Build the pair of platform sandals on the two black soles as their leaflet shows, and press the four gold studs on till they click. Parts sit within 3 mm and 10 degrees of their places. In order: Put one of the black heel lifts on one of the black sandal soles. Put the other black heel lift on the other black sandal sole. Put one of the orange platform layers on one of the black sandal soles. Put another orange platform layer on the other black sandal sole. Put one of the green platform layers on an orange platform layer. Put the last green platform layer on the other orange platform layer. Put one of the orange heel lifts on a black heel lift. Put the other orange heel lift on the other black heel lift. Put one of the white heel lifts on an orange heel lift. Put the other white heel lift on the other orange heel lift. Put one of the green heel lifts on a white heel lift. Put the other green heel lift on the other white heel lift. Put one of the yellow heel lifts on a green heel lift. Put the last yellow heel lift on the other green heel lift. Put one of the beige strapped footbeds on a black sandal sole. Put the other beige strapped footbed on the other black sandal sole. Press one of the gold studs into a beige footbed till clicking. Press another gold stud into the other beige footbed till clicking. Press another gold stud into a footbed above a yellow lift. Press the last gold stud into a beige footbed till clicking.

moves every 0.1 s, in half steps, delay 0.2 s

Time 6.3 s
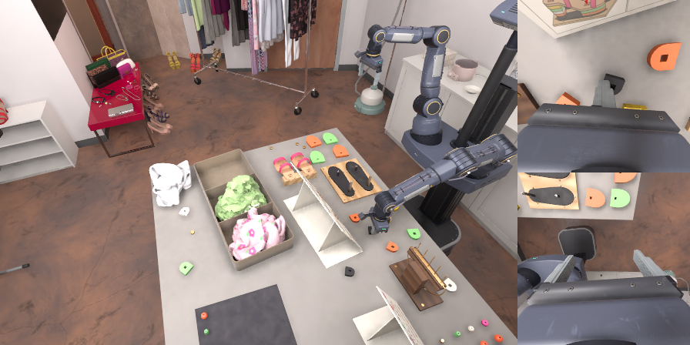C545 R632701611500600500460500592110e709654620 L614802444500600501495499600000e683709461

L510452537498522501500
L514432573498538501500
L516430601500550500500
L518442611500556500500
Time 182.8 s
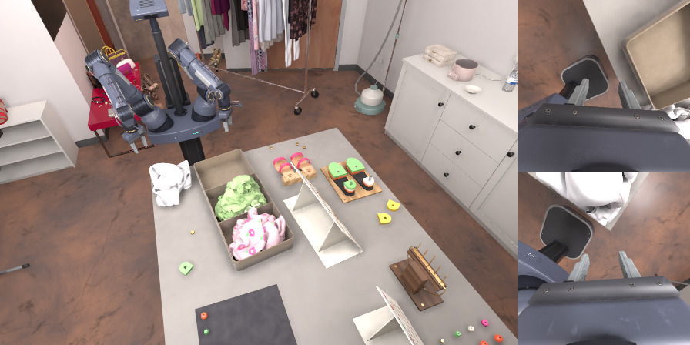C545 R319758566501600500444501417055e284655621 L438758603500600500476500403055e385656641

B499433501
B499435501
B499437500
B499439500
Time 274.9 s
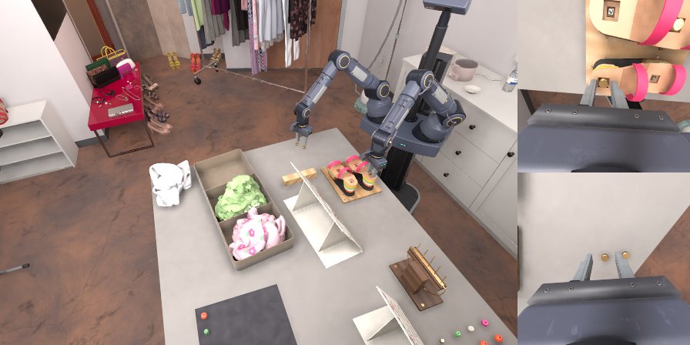C545 R548791599500600500427500569042e598679630 L627779515500600500470500595026e674677561

L502498499500500500474
hold
hold
hold
hold
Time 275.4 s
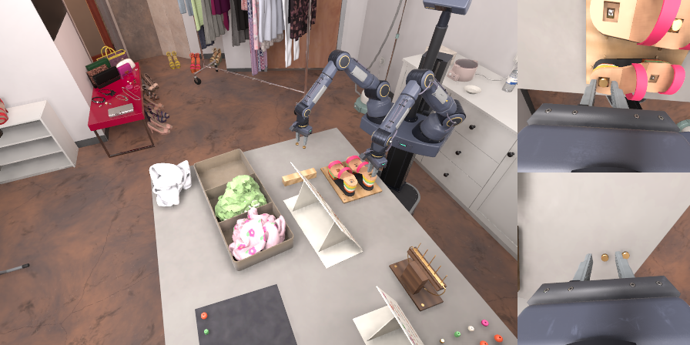C545 R548791599500600500427500569042e598679630 L626778515500600500470500595026e674676561

hold
hold
L502504501
L502510501
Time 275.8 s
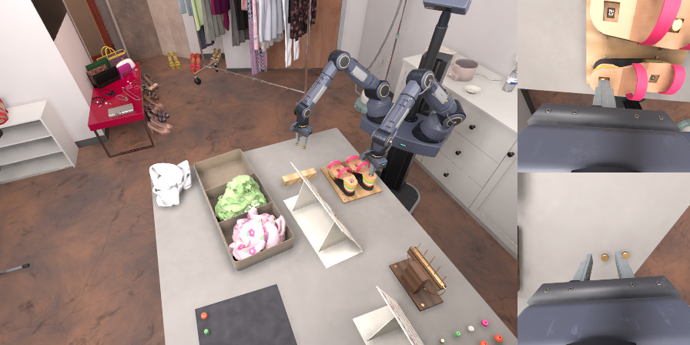C545 R548791599500600500427500569042e598679630 L627778515500600500470500595000e674676561

L504516501
L504516499
L504520499
L504524501
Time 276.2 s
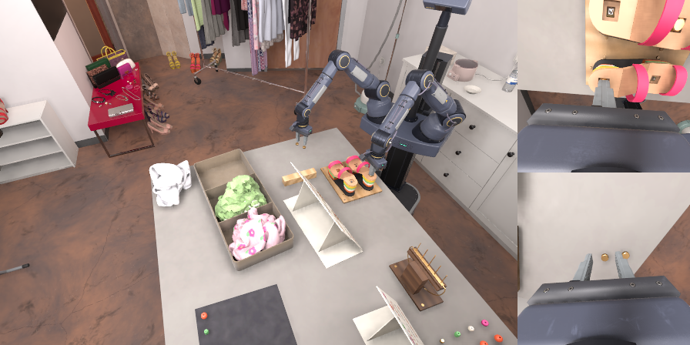C545 R548791599500600500427500569042e598679630 L626779516500600500470500595000e673677561

L504524501
hold
hold
R511514511
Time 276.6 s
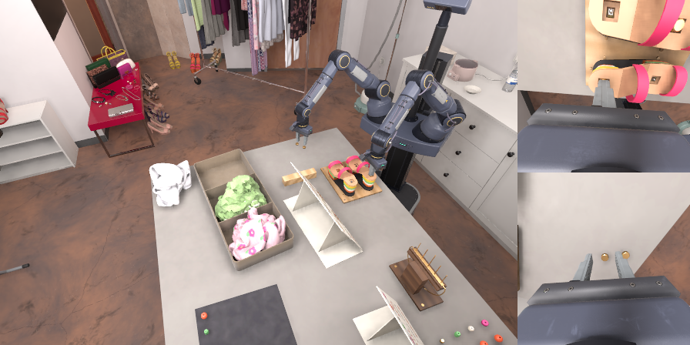C545 R548791599500600500427500569042e597679629 L626780515500600500470500595000e673677561

R522532521
R526548528
R525554524
R517546516
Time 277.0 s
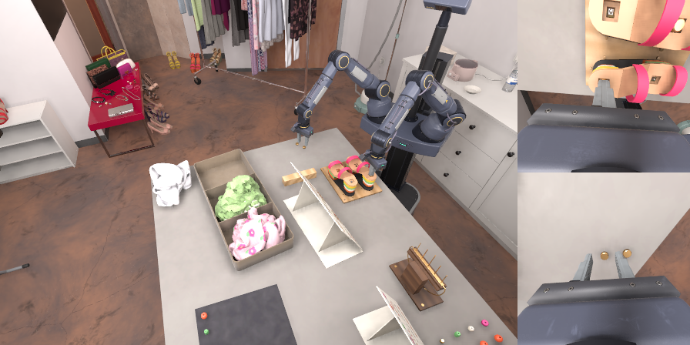C545 R551796602500600500427500569042e597680630 L626780515500600500470500595000e673677561

R508530506500500500460
R502514499500500500460
R501504498500500500460
R501498498500500500465
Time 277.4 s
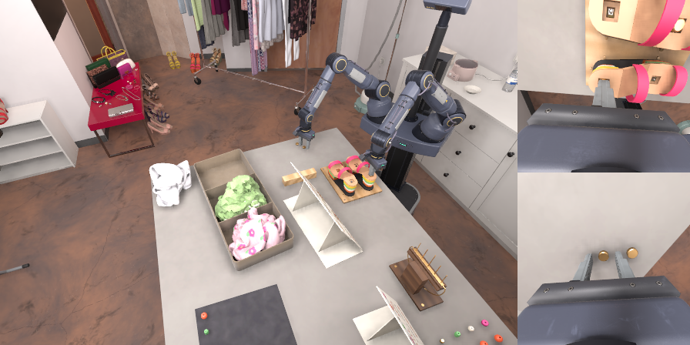C545 R554804605500600500427500569041e594683630 L626780515500600500470500595000e673677561

hold
hold
R502494499 L504518501
R502478499 L504492501e500498506
R506458492 L508462500e513482511
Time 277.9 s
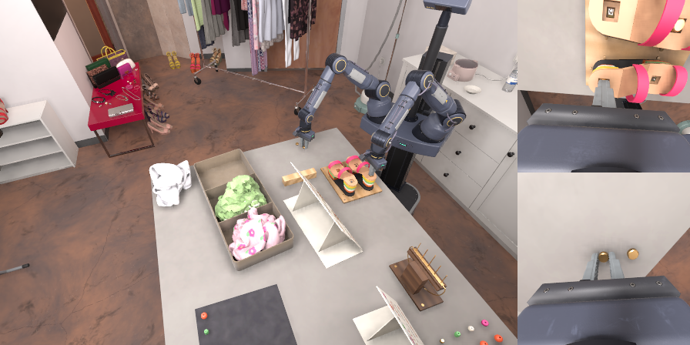C545 R553805605500600500427500569019e594684629 L626780515500600500470500595000e673677561

R518432468500496500500 L535436492e538460508
R533418441500490500500 L570432485501500502540e554446502
R546416419500486500500 L590462479501500502540
R549420408500486500500 L591490477500500500540
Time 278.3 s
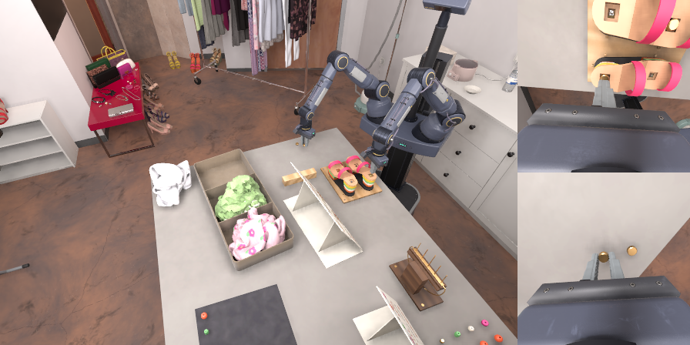C545 R554797602500600500427500568019e598679630 L629773515501600500470500595000e677673562

R548424404500486500500 L570506483499500498540
R547422402500484500500 L545506490499500498540
R551430401500484500500 L522502496500500500538
R555440398500484500500 L508500500
